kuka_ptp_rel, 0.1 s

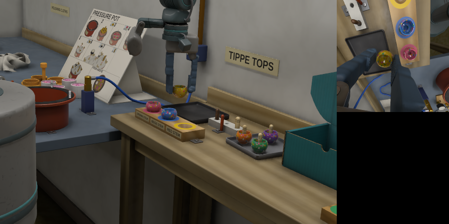R joints 7 46 93 0 42 -48, 625 -77 83, 0 0 -100, -65 76 0, 40. Torso joints 255. Camera -553 -955 442, 77 58 -28, 61 -79 5

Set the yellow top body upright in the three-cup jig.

PTP_REL {A1 1.97, A2 -1.41, A3 3.13, A4 -0.02, A5 -1.71, A6 -1.95}
GRIP(30.0)
